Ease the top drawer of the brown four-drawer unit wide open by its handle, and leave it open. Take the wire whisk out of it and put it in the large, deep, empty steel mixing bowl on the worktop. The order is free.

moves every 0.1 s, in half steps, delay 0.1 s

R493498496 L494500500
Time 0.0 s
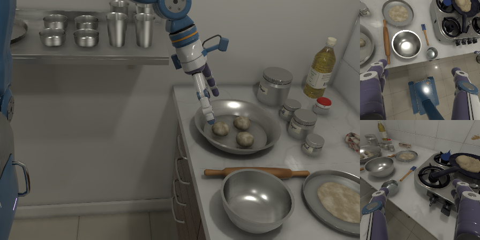C536 R552640311566548558568494427127t500425646i512574647m488574647e457553251 L522605418544587478490481402126t500575645i512426647m488426647e413530421

R500492486499504499500 L496492501
R496478490e536486538 L497476500e554496499
R493462496e537466542 L496460498e552478497
R493452496e539456541 L494448500e551466498
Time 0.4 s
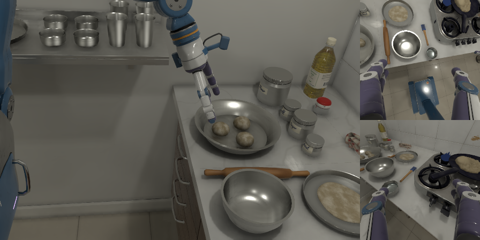C536 R552637310566548557568493427127t500425646i512574647m488574647e456552251 L522602418544587478490481402126t500575645i512426647m488426647e413529421

R493454496e539458541 L493452501e552468500
R493464496e541464541 L494460503e554472501
R494480494e543480542 L496476501e554488501
hold
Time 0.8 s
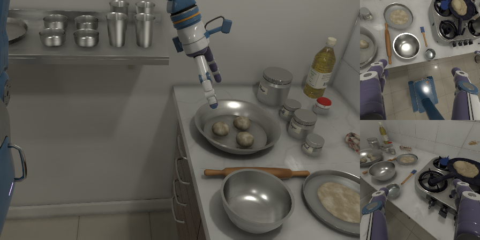C536 R552629310567548557568493427127t500425646i512574647m488574647e456543251 L522594418544587478490481402126t500575645i512426647m488426647e413519421

hold
hold
hold
hold
L497502503501500499500
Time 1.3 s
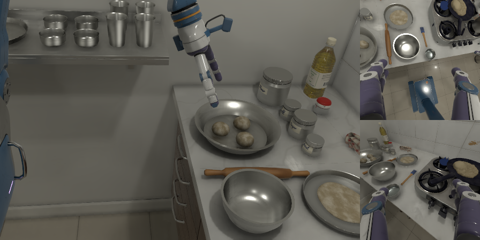C536 R552629310566548557568493427127t500425646i512574647m488574647e457542251 L522594418544587478490481402126t500575645i512426647m488426647e413518421

L504520513503504497500
L512550527506510492500
L520582544510514488500
L524610560516518485500
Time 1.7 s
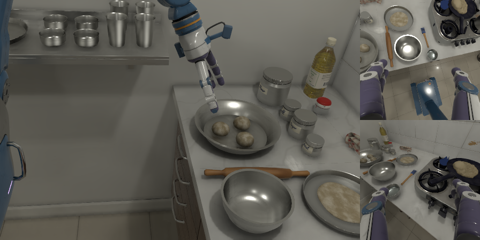C536 R552628310567548557568493427127t500425646i512574647m488574647e457542251 L524600421547586479484484402126t500575645i512426647m488426647e415520424

L518638571522522482500
L502656578526524481500
L482666580529524478500
L458666578529528478500
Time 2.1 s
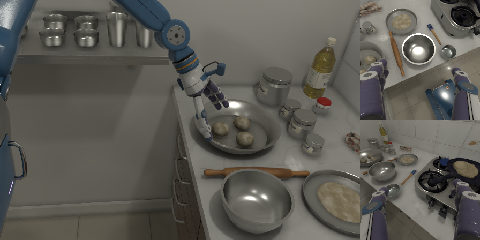C536 R553629310566548557568493427127t500425646i512574647m488574647e457542251 L529633437556581483465504406126t500575645i512426647m488426647e427534447

L453658567539524468500
L436650563546520476500
L409638567548508490500
L405612557541506494500
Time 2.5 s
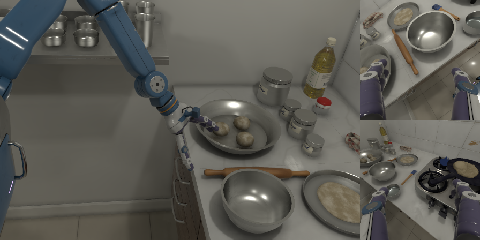C536 R553629310566549557568493427127t500425646i512574647m488574647e457542251 L520666449565576496454535418126t500575645i512426647m488426647e431556466

L415586545536506494500
L430562534528506498500
L447540526521504499500
L467516515511502500500
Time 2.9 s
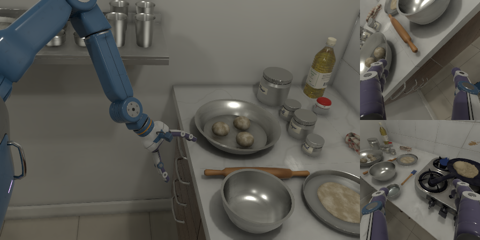C536 R552628310567548557568493427127t500425646i512574647m488574647e457542251 L509681455567574507452551428126t500575645i512426647m488426647e428568473

L481502509
hold
hold
hold
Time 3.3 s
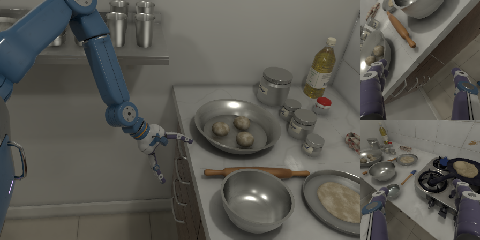C536 R552628310566548557568493427127t500425646i512574647m488574647e457542251 L507683456567573509452553430126t500575645i512426647m488426647e427571475

hold
hold
L489490505
L487488507
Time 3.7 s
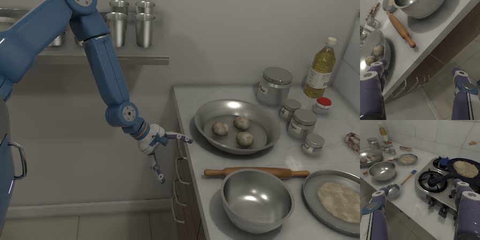C536 R552628310566548557568493427127t500425646i512574647m488574647e457542251 L507683456567573509452553430126t500575645i512426647m488426647e427570474

hold
hold
hold
L487504521506502500500t500497500i500504500m500504500
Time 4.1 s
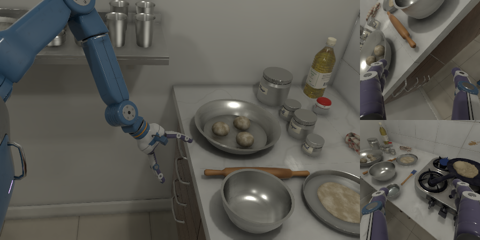C536 R552628310566548557568493427127t500425646i512574647m488574647e457542251 L507682456567573509452553430126t500575645i512426647m488426647e426571475

L485518539514506500500t500488500i500512500m500512500
L480534563523508501500t500488500i500512500m500512500
L475544579528510501500t500490500i500511500m500511500
L472548590532512502500t500493500i500511500m500511500
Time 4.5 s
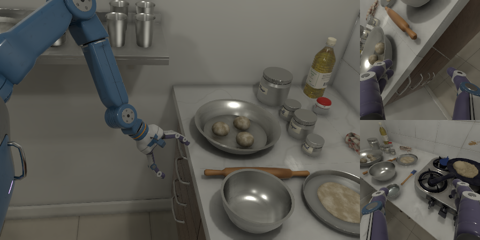C536 R552628310566548557568493427127t500425646i512574647m488574647e457542251 L505690467568572515448562441107t500563646i512439647m488439647e426576477

L471550594535514502500t500494500i500511500m500511500
L469546593535514502500t500494500i500511500m500511500
L467548595535514502500t500494500i500511500m500511500
L466544595534514504500t500493500i500511500m500511500
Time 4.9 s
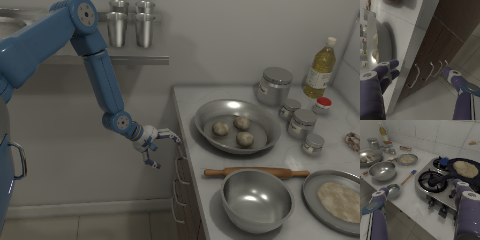C536 R552628310566548557568493427127t500425646i512574647m488574647e457542251 L500701486569568525442573464086t500555646i512452647m488452647e427585478

L469544595534514504500t500492500i500511500m500511500
L475542593532512502500t500491500i500512500m500512500
L482540583528510504500t500491500i500510500m500510500
L496534562520508503500t500491500i500505500m500505500
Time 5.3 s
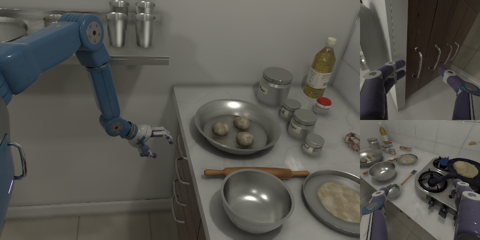C536 R552628310567548557568493427127t500425646i512574647m488574647e456542251 L496710503571563532439577484066t500547646i512464647m488464647e431592477

L510524537510504502500t500491500i500503500m500503500
L510512516
Lt500493498i500508498m500508498
L493496501501498501500t500495500i500501500m500501500
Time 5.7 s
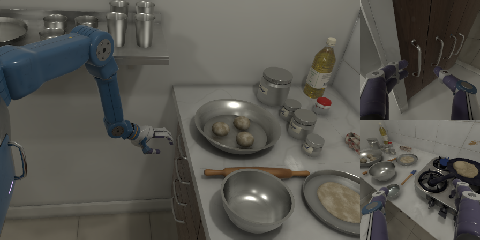C536 R553629310566548557568493427127t500425646i512574647m488574647e457542251 L498715510571562534437577491052t500537646i512468647m488468647e438600474

Lt500490498i500507499m500507499
Lt500498500i500497500m500497500
L496496501
hold
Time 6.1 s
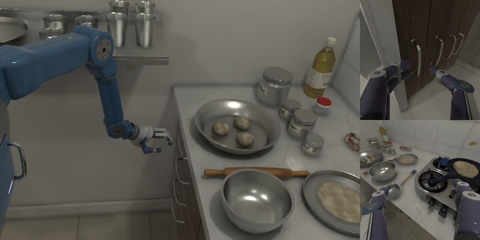C536 R552628310567548557568493427127t500425646i512574647m488574647e457542251 L498715510571562535437577491041t500530645i512472646m488472646e438600473

L501500504t500496501i500504501m500504501
L511510509i500504500m500504500
L528524515i500505500m500505500
L543538519t500495500i500505500m500505500
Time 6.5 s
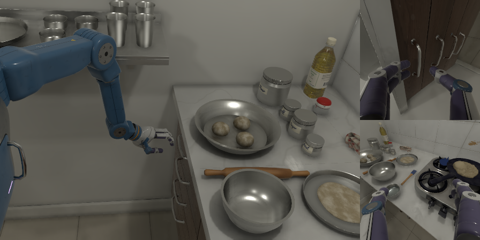C536 R552628310567548557568493427127t500425646i512574647m488574647e457542251 L501718512571562534437577491037t500527646i512473646m488473646e442604470

L549542520i500505500m500505500
L543538517t500491498i500505499m500505499
L536530515t500498500i500501500m500501500
L528524512i500501500m500501500
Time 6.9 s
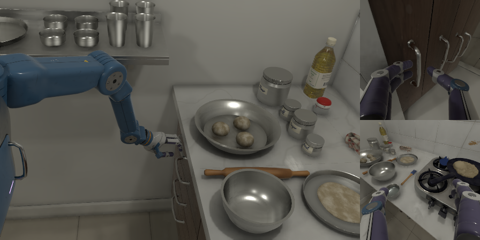C536 R553629310566549557568493427127t500425646i512574647m488574647e456542251 L510726515571562534437577491026t500521645i512478646m488478646e448614464

L522520509t500497501i500504501m500504501
L520516506500500500500t500495500
L513508502t500495500i500505500m500505500
L503500497t500497499i500503499m500503499
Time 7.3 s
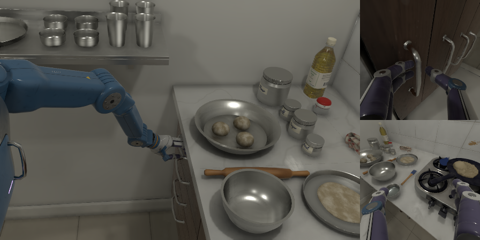C536 R552628310566548557568493427127t500425646i512574647m488574647e456542251 L517731518571562534437577491019t500517646i512482647m488482647e448628458

Lt500489496i500509497m500509497
Lt500496499i500504499m500504499
Lt500490496i500508497m500508497
Lt500500502i500502501m500497501
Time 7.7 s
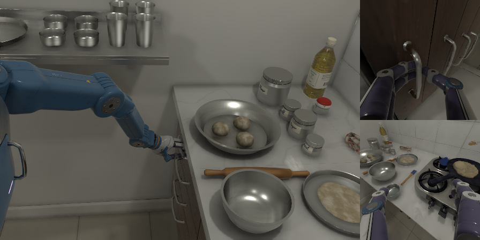C536 R552628310566548557568493427127t500425646i512574647m488574647e457542251 L517731518571562534437577491007t500511643i512487645m488487645e448628458

Lt500502502
Lt500496499i500502500m500504499
Lt500482490i500513494m500516494
Lt500472483i500521489m500524489
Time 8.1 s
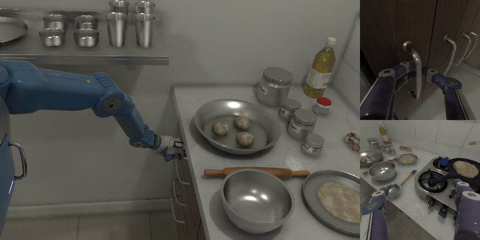C536 R552628310566548557568493427127t500425646i512574647m488574647e457542251 L517731518571562534437577491002t500508643i512491645m488488645e448628458

Lt500475484m500522490
Lm500521490
Lt500480487i500515493
Li500515493
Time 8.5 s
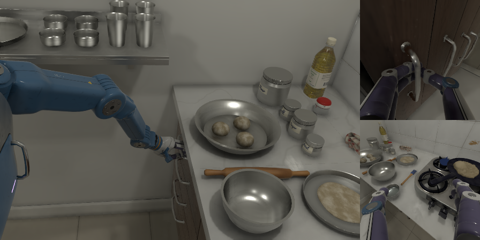C536 R553629311566549557568493427127t500425646i512574647m488574647e456542251 L518733519570562534437577491000t500502641i512497642m488494644e448629457

hold
Lt500479487i500515492m500518491
hold
L478482491
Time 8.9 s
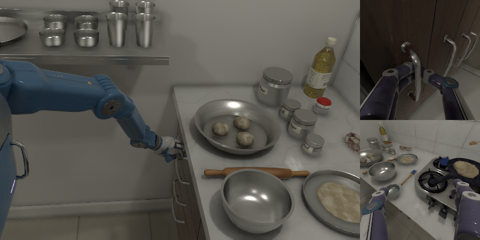C536 R553629311566549557568493427127t500425646i512574647m488574647e456542251 L518733519570562534437577491000t500502642i512497643m488495644e447630457

L466482491i500516491m500519489
L449484490t500478486i500517491m500520489
L430484487t500477485
L410484486
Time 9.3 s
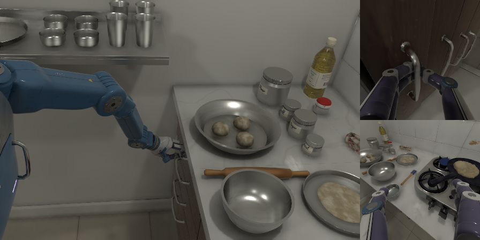C536 R554629311566549557568493427127t500425646i512574647m488574647e456542251 L515733518571562534437577491000t500501642i512496644m488494645e448628458

L401484486i500518490m500521489
L404484486t500477484
L404486486
L404486486i500517491
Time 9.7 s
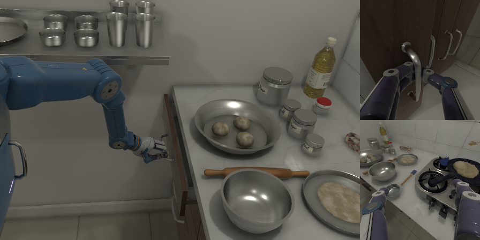C536 R553629311566549557568493427127t500425646i512574647m488574647e456542251 L495733515570562534437577491000t500502642i512498643m488496645e443620465

L400486485501498499500
L397486485
L398486486t500476483i500517490
L401488486
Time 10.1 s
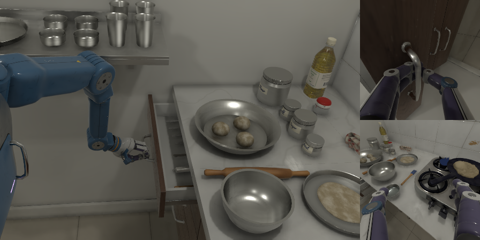C536 R553629311566549557568493427127t500425646i512574647m488574647e456542251 L476733513570562535437577491000t500502642i512498644m488496645e437618471

L401488486
L398488486
L398488486
L398488486
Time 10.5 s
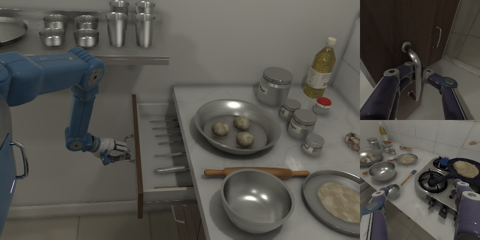C536 R553629311566549557568493427127t500425646i512574647m488574647e456542251 L460733510570562535437577491000t500502642i512498644m488496645e431618474

L398488486m500518490
L401488486
L398488486
L398488486t500475483
